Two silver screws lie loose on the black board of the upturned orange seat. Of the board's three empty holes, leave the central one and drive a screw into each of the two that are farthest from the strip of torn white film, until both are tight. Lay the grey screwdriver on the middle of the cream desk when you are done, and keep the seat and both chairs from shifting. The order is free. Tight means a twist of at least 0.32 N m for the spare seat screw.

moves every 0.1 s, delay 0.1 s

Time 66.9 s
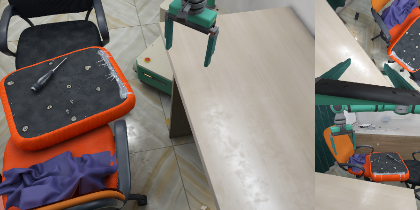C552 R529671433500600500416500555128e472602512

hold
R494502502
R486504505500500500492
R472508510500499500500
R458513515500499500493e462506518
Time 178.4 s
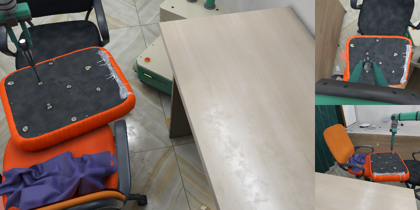C552 R375707482500600500594500534035e411623571

R500498500500475500500
R500495500500451500500e499497501
R500495500500442500500e499495500
R500497500500441500500e500497499
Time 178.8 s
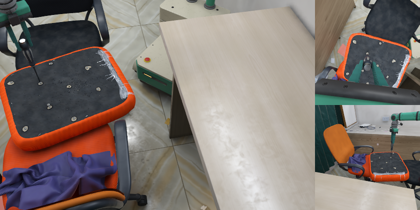C552 R375706482500600500569500573035e411623571

R500499500500442500500e500499499
R500499500500443500500e500499499
R500499500500443500500e500499499
R499499500500442500500e501499498
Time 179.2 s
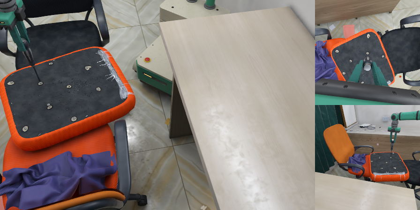C552 R375706482500600500499500600035e410622571

R500500500501441500500e501499498
R500500500500440500500e500499499
R500499500500440500500e500499500
R500499500500441500500e500499500
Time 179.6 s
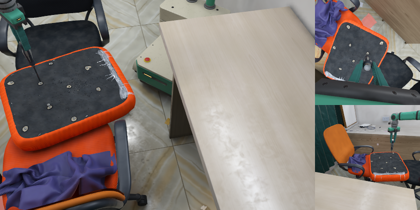C552 R375706482500600500422500563035e411622571

R501499499500441500500e500499500
R500500500500441500500e500499500
R500500500500441501500e500499500
R500500500500441501500e500499500
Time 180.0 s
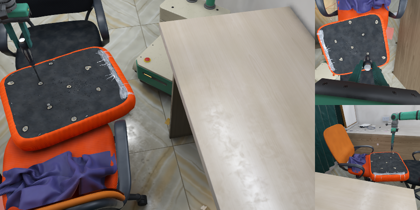C552 R375706482500600500402500479035e411622571

R500499500500441500500e500499500
R500499500500440500500
R500499500500440500500e500500500
R500500500500441500500e500498500
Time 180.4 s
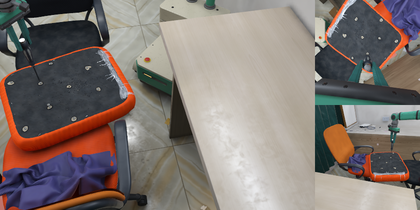C552 R375706482500600500466500406035e411622571

R500499500500441500500e500498500
R500500500500444500500
R500503500500463500500
R500506500500489500500
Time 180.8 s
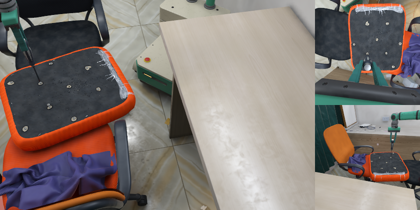C552 R375706482500600500546500411035e411622571

R500504500500520500500e500501499
R500502500500545500500e500499500
R500502500500557500500
R500502500500560500500e500501500
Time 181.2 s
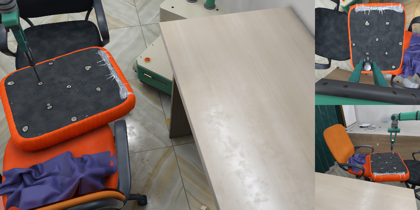C552 R375707482500600500509500400035e411622571

R500502500500560500500
R500502500500560500500e500501500
R500502500500560500500
R500502500500561500500e500501501
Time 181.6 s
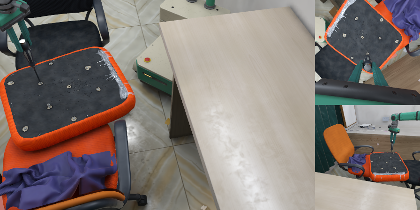C552 R375707482500600500437500422035e411623570

R501502500500561500500e500500501
R500502500500560500500e500501501
R500502500500560500500e500502501
R500502500500561500500e500502501
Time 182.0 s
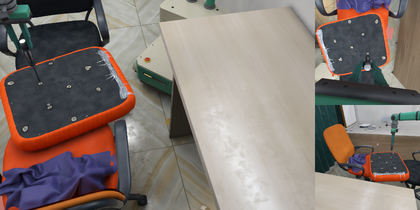C552 R375707482500600500400500500035e411623571

R500502500500561500500e500502501
R500502501500560500500e500502501
R500502500500560500500e500502501
R500502500500560500500e500502500
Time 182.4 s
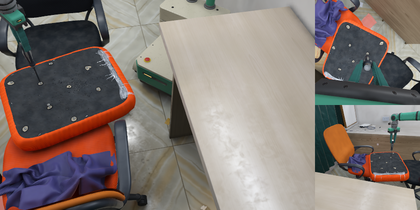C552 R375707482500600500438500578035e411623571

R501502500500559500500e500502500
R501502500500558500500e500502501
R500502500500559500500e500502501
R500502500500560500500e500502501
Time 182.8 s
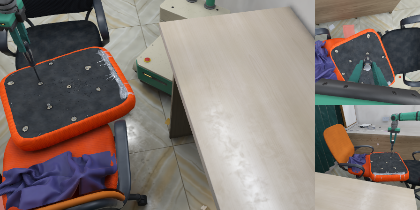C552 R375707482500600500530500595035e411624571

R500502500499560500500e500502501
R500502500500559500500e500502501
R500502500500541500500e500502500
R501502500500517500500
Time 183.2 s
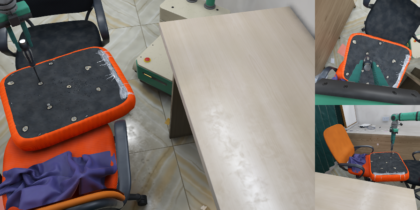C552 R375707482500600500588500547035e411624571

hold
hold
R500498500500476500500
R500495500500451500500e499496501
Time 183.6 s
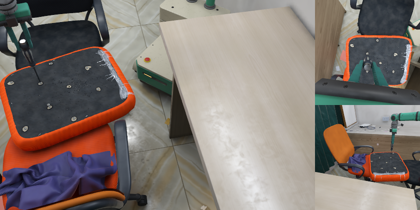C552 R375707482500600500592500538035e411624571

R500495500500442500500e499495500
R500497500500441499500e500497500
R500499500500442499500e500499499
R499499500500443500500e500498499
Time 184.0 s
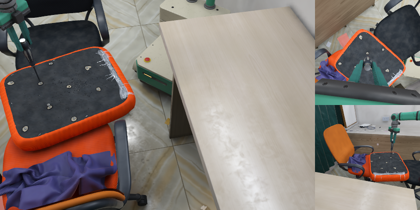C552 R375706482501600500531500595035e411623571

R499499500500442501500e500498500
R500499500500441500500e500499500
R500500500500441500500e500499499
R500500500500441500500e500499499
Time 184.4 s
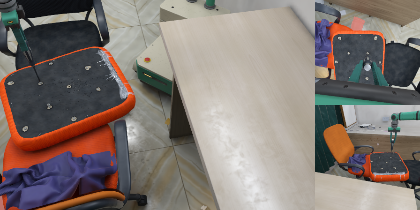C552 R375706482500600500447500585035e411622571

R500499500500441500500e500499500
R500499500500441500500e500499500
R500499499500441501500e500499500
R500499499500441501500e500499500
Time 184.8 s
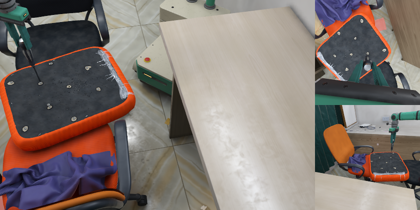C552 R375706482500600500403500523035e411622571

R500500500500441500500e500499500
R500500500500440500500e500499500
R500499500500440500500e500499500
R500499500500441500500e500499500
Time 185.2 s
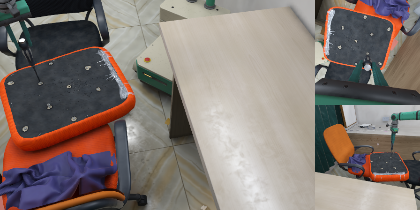C552 R375706482500600500421500439035e411622571

R500500500500441500500
R501500500500441500500e500500501
R501500500500441500500e500498501
R500499500500443500500e500498501
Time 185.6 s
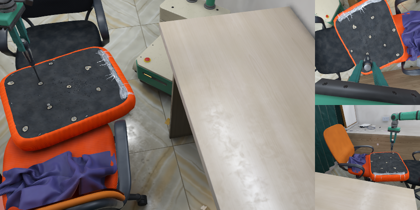C552 R375706482500600500509500400035e411622571

R500503500500463500500
R500506500500489500500
R500505500500520500500
R500502500500545500500e500501500
